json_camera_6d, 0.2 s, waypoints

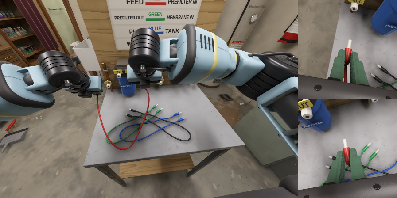R -20 -63 432, -5 22 98, 100 -6 6, 11. L -240 -31 461, -6 21 98, 100 -6 7, 11. Base. Head -7 43. Camera 443, 0 -73 -68
{"right": {"position": [-0.020, -0.063, 0.432], "rotation": [-0.074, -0.974, 0.212, 0.996, -0.062, 0.064], "gripper": 0.011}, "left": {"position": [-0.240, -0.031, 0.461], "rotation": [-0.077, -0.976, 0.205, 0.995, -0.063, 0.074], "gripper": 0.011}, "base": [0.000, 0.000, 0.000], "head": [-0.119, 0.752]}

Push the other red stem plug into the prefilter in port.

{"right": {"position": [-0.025, -0.067, 0.438], "rotation": [-0.078, -0.974, 0.212, 0.996, -0.065, 0.068], "gripper": 0.000}, "left": {"position": [-0.243, -0.033, 0.509], "rotation": [-0.080, -0.977, 0.198, 0.995, -0.065, 0.077], "gripper": 0.000}, "base": [0.000, 0.000, 0.000], "head": [-0.117, 0.752]}
